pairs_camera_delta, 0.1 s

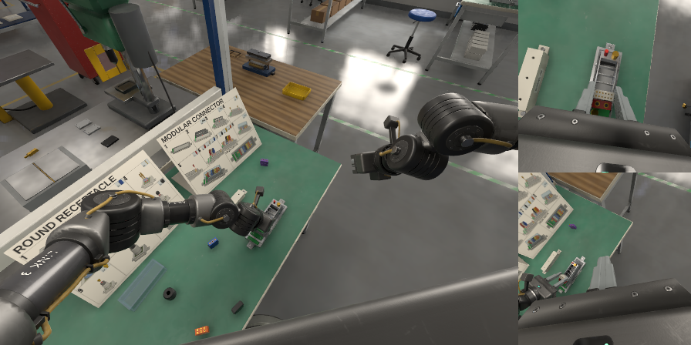R 272 -27 638, -11 1 99, 98 -14 11, 0. L 22 157 826, 32 14 94, 83 44 -35, 33. Base. Head -11 52. Camera 828, 0 -62 -79

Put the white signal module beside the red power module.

R: position x=+0 y=+0 z=+0 | L: position x=+0 y=+1 z=+2 rotation rx=+0.0 ry=-0.1 rz=+0.1 grip=-10 | base forward=+0 left=+0 turn_left=+0.0
